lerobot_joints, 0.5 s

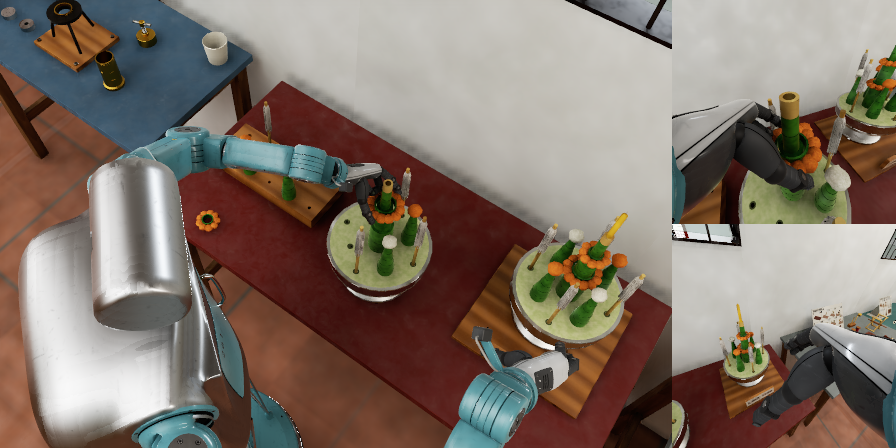R joints 77 52 -49 98 -112 73 -112, 574 -236 552, 17 55 -82, 96 -29 0, 96, tips 15 -12 123, 21 106 124, 4 106 125. L joints 29 45 -33 114 24 -66 89, 531 227 320, 31 -50 -81, -84 -54 2, 55, tips 19 2 124, 22 -95 126, 5 -40 64. Torso joints 440. Camera 165 -466 1533, 18 48 -86, 94 -33 1
{"right_j1.pos": 77.5, "right_j2.pos": 51.9, "right_j3.pos": -48.7, "right_j4.pos": 98.4, "right_j5.pos": -112.2, "right_j6.pos": 73.4, "right_j7.pos": -111.5, "right_grip.pos": 100, "right_thumb_x.pos": 15.1, "right_thumb_y.pos": -12.0, "right_thumb_z.pos": 123.1, "right_index_x.pos": 21.2, "right_index_y.pos": 105.6, "right_index_z.pos": 124.3, "right_middle_x.pos": 4.0, "right_middle_y.pos": 106.3, "right_middle_z.pos": 125.3, "left_j1.pos": 28.9, "left_j2.pos": 44.7, "left_j3.pos": -33.1, "left_j4.pos": 113.6, "left_j5.pos": 24.4, "left_j6.pos": -66.0, "left_j7.pos": 89.3, "left_grip.pos": 57, "left_thumb_x.pos": 18.6, "left_thumb_y.pos": 1.9, "left_thumb_z.pos": 124.4, "left_index_x.pos": 21.6, "left_index_y.pos": -95.3, "left_index_z.pos": 126.1, "left_middle_x.pos": 5.2, "left_middle_y.pos": -39.9, "left_middle_z.pos": 64.4, "t1.pos": 439.5}

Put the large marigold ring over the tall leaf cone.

{"right_j1.pos": 77.5, "right_j2.pos": 51.9, "right_j3.pos": -48.7, "right_j4.pos": 98.4, "right_j5.pos": -112.2, "right_j6.pos": 73.4, "right_j7.pos": -111.6, "right_grip.pos": 100, "right_thumb_x.pos": 15.0, "right_thumb_y.pos": -12.0, "right_thumb_z.pos": 123.1, "right_index_x.pos": 21.2, "right_index_y.pos": 105.6, "right_index_z.pos": 124.3, "right_middle_x.pos": 4.0, "right_middle_y.pos": 106.3, "right_middle_z.pos": 125.3, "left_j1.pos": 23.8, "left_j2.pos": 42.1, "left_j3.pos": -34.3, "left_j4.pos": 107.6, "left_j5.pos": 18.8, "left_j6.pos": -57.9, "left_j7.pos": 89.3, "left_grip.pos": 41, "left_thumb_x.pos": 18.7, "left_thumb_y.pos": -3.3, "left_thumb_z.pos": 125.0, "left_index_x.pos": 21.4, "left_index_y.pos": -90.3, "left_index_z.pos": 126.9, "left_middle_x.pos": 5.2, "left_middle_y.pos": -39.9, "left_middle_z.pos": 64.3, "t1.pos": 439.5}
